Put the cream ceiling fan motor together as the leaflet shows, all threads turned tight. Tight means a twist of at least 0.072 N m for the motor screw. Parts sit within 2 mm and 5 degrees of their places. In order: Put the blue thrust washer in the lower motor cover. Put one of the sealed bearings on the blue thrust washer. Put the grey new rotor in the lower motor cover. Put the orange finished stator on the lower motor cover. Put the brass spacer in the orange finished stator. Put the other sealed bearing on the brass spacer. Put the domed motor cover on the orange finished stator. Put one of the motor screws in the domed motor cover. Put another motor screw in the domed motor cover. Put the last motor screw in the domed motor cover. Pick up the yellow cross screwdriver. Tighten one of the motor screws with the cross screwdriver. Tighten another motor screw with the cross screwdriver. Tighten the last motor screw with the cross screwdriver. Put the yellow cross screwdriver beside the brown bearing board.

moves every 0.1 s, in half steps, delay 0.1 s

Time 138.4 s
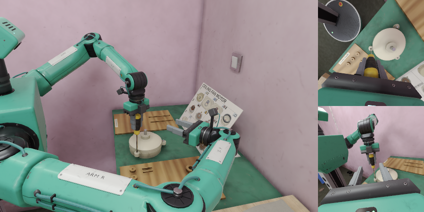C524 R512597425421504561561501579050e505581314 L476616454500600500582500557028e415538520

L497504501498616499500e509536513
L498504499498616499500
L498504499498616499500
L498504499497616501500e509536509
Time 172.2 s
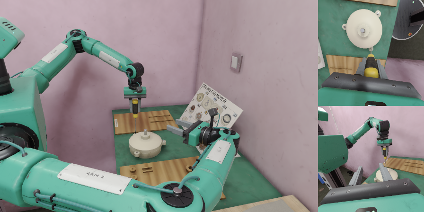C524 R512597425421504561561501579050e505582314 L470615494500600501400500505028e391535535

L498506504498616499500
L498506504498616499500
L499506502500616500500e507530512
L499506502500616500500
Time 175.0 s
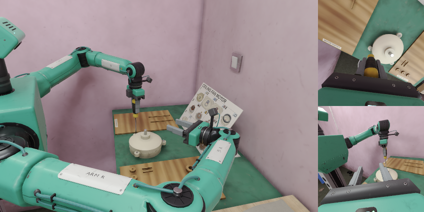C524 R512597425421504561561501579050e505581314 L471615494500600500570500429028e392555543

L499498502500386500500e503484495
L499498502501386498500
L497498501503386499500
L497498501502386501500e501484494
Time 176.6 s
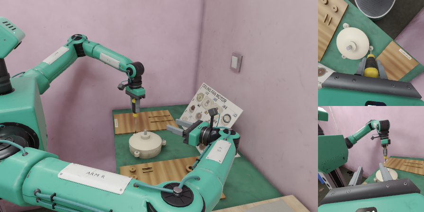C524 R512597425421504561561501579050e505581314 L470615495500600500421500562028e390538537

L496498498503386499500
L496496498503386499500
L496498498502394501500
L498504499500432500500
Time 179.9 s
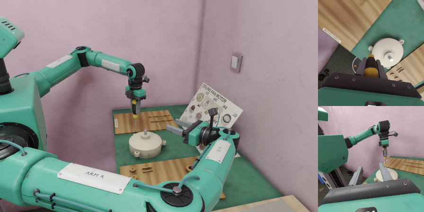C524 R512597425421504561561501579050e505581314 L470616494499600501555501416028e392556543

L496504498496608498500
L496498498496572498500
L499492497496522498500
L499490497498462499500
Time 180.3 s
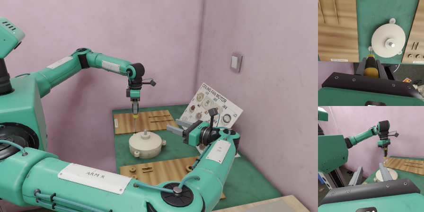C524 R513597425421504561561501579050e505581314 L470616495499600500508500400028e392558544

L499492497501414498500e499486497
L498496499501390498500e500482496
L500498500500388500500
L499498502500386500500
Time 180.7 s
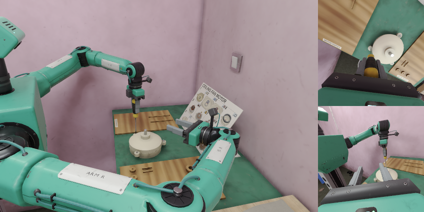C524 R512597425421504561561501579050e505581314 L471615494500600499570500429028e392555543

L499498502502386501500e503486495
L499498502502386501500
L497498501503386499500e502480492
L497498501503386499500
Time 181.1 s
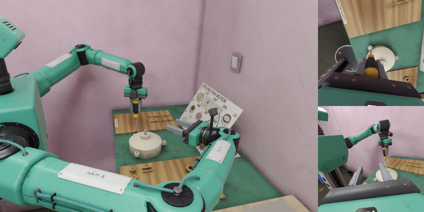C524 R512597425421504561561501579050e505581314 L471615495500600500600500503028e391551542

L497498501501386498500
L497498501500386500500e501482494
L496498503500386500500
L496496503502386501500
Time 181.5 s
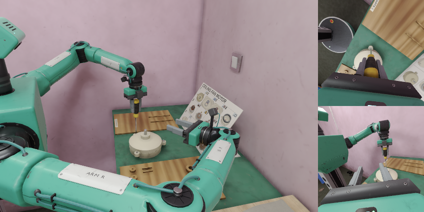C524 R512597425421504561561501579050e505581314 L471615495500600500567500575028e391547541

L496498500502386501500e502480492
L496498500502386501500
L496498500503386499500
L496498500503386499500e503478488
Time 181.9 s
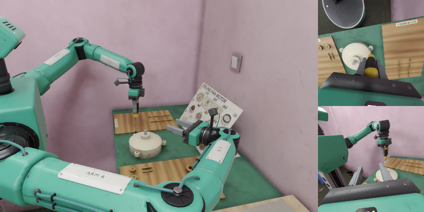C524 R512597425421504561561501579050e505581314 L470615495500600500491500600028e390543539

L496498500500386500500
L496498500500386500500
L496498500502386501500e505474485
L496496498502386501500
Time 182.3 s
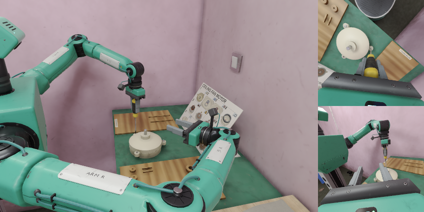C524 R512597425421504561561501579050e505581314 L470615495500600500421500562028e390538537

L496496498502386501500
L496498498503386499500e507472481
L498500499503394499500
L498504499500432500500
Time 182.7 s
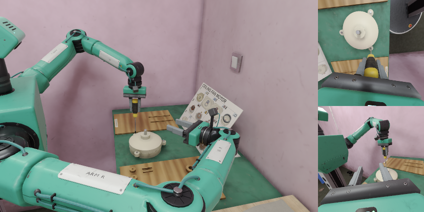C524 R512597425421504561561501579050e505581314 L470615495500600501401500487028e390532534

L498508499
L497506501500496500500
L496504500
hold
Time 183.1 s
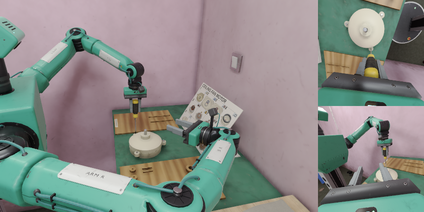C524 R512597425421504561561501579050e505581314 L470615495500600500403500475028e391531533

hold
hold
hold
L497504501500546500500
L497506501500592500500e507528512
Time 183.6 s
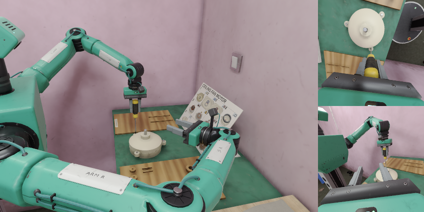C524 R512597425421504561561501579050e505581314 L470616494500600500403500477028e391532534

L498506504497614501500
L498506504497614501500
L499506502498616499500e504532515
L497506501501616498500
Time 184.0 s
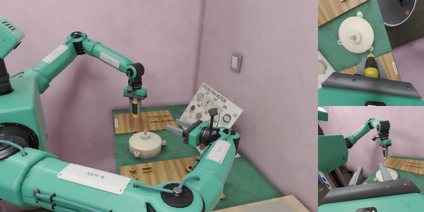C524 R512597425421504561561501579050e505581314 L470616495499600500415500553028e391538537

L497506501501616498500
L499506502498616499500e506530511
L499506502498616499500
L499506502498616499500
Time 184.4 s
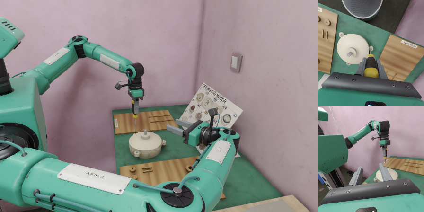C524 R512597425421504561561501579050e505581314 L470616495500600500480500598028e391543539

L500506500499616497500e505528509
L500506500499616497500
L500506500499616497500e504522506
L500506500498616499500
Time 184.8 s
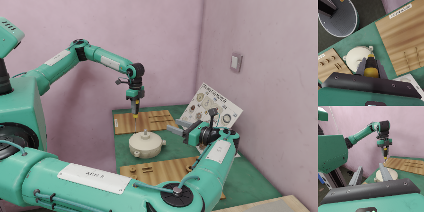C524 R512597425421504561561501579050e505582314 L470616495500600500558500582028e391547541

L500506500499618497500
L499506497499618497500e504522506
L498506499497616496500
L498506499496616498500
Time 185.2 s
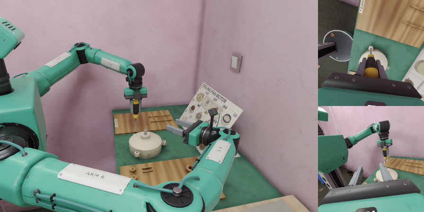C524 R512597425421504561561501579050e505581314 L470616494499600500599500513028e392551542

L498506499496616498500e504524506
L499506497498616499500
L499506497496616498500
L498506499496616498500e502522505
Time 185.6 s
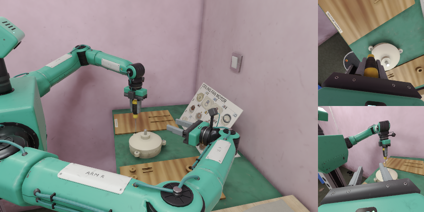C524 R512597425421504561561501579050e505581314 L470616494499600501578501437028e392555543

L496506498496616498500
L496506498496610498500
L496500498496572498500
L498494499498522499500e500500500
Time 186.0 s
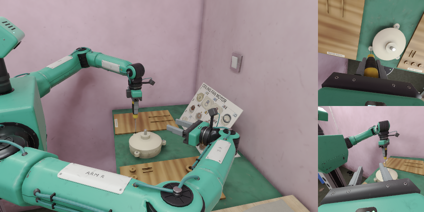C524 R512597425421504561561501579050e505581314 L470616494499600501512501401028e392558544

L499492497498462499500
L499492497501414498500
L498496499501392498500e500484496
L500498500500388500500
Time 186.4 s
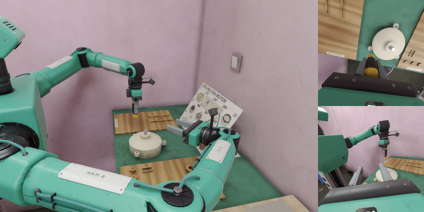C524 R512597425421504561561501579050e505581314 L470615494500600500546500411028e392555543

L500498500500386500500
L500498500500386500500e503486495
L499498502503386499500
L499498502503386499500
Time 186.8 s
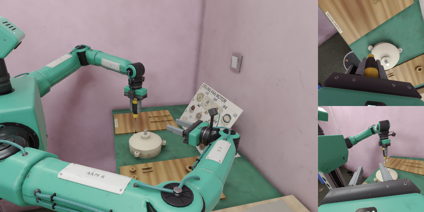C524 R512597425421504561561501579050e505581314 L471615494499600499596500472028e392552542

L497498501501386498500e501482494
L497498501500386500500
L496498503502386501500
L497498501502386501500e502482492
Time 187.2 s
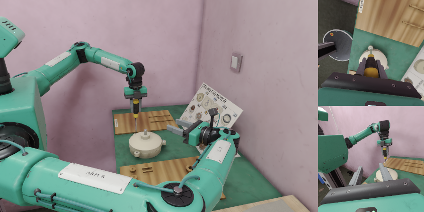C524 R512597425421504561561501579050e505581314 L471615495500600500586500551028e391548541

L497498501503386499500
L496496500503386499500
L496498500502388501500e502480490
L496498500500388500500
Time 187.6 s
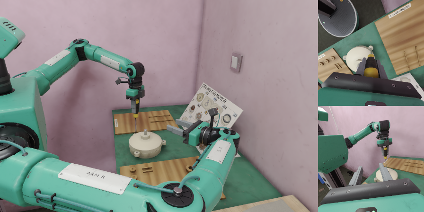C524 R512597425421504561561501579050e505582314 L470615495500600500521500598028e391544540

L496498500500386500500
L497498501503386499500e503474488
L496498500502386501500
L496496498502386501500
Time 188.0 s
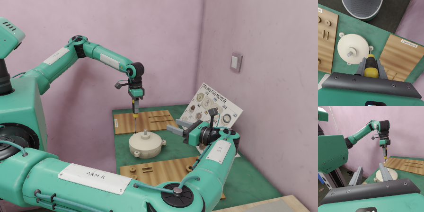C524 R512597425421504561561501579050e505581314 L470615495500600500444500583028e390538537

L496498500502386501500e506474483
L498498499503386499500
L496498498503386499500
L496498498500394500500
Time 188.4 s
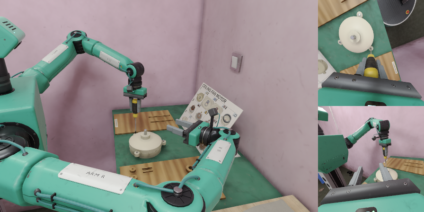C524 R512597425421504561561501579050e505581314 L470615495500600501401500515028e390533534

L496504498500432500500
L497508501500474500500
L497508501
L497504501
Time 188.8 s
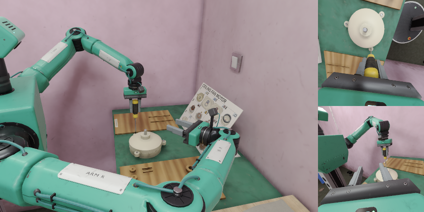C524 R512597425421504561561501579050e505581314 L470616495500600500403500475028e391531533

hold
hold
L497506501500546500500e505512503
L497506501500590500500
L497506501500612500500
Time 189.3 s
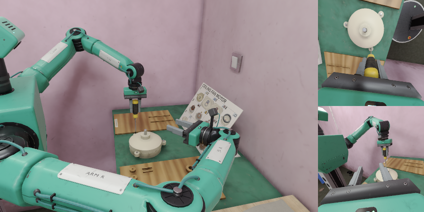C524 R512597425421504561561501579050e505582314 L470616494500600500400500495028e391533534

L498506504498616499500
L498506504498618499500e503532517
L498506504498616499500
L497506501500616500500
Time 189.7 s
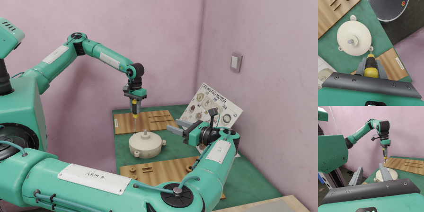C524 R512597425421504561561501579050e505581314 L470616495500600500428500569028e391539537

L499506502500616500500e506530511
L499506502498616499500
L499506502498616499500e505526509
L497506501499616497500
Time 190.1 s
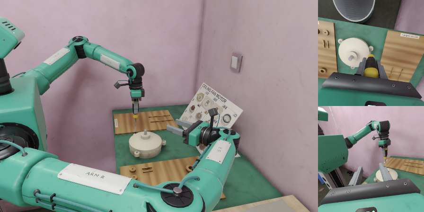C524 R512597425421504561561501579050e505582314 L470616495500600500501500600028e391544540

L500506500499616497500
L500506500499616497500e506526507
L500506500498616499500
L500506500499616497500
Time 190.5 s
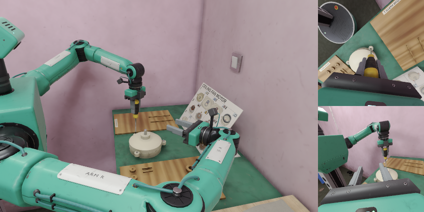C524 R512597425421504561561501579050e505582314 L470616495500600500573500568028e391548541

L498506499499616497500e504522506
L498506499499618497500
L498506499498616499500
L498506499498616499500e504522506
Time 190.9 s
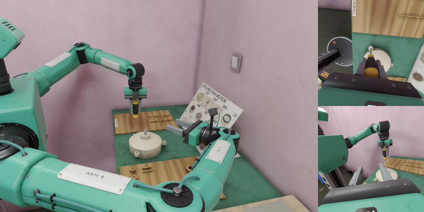C524 R512597425421504561561501579050e505582314 L470616494500600500600500493028e392552542

L498506499496616498500
L498506499496616498500
L498506499496616498500e502522505
L498506499496616498500
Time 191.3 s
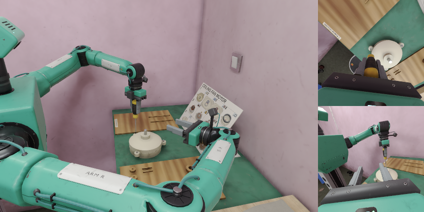C524 R512597425421504561561501579050e505581314 L470616494499600500563501423028e392555543

L496506498496610498500
L496500498498572499500
L499494497498522499500e500500500
L499492497498462499500
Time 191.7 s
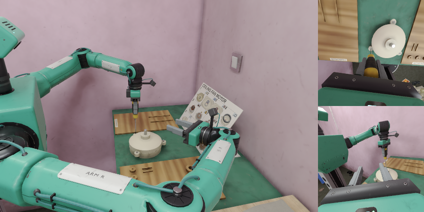C524 R512597425421504561561501579050e505581314 L470616495499600500508500400028e392557544

L499492497501414498500
L498494499501392498500e500484496
L499498502500386500500
L499498502500386500500
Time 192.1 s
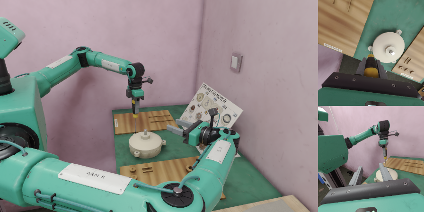C524 R512597425421504561561501579050e505581314 L470615494500600500562500422028e391554543

L500498500502386501500e503484495
L497498501503386499500
L497498501503386499500
L497498501500386500500e501482494
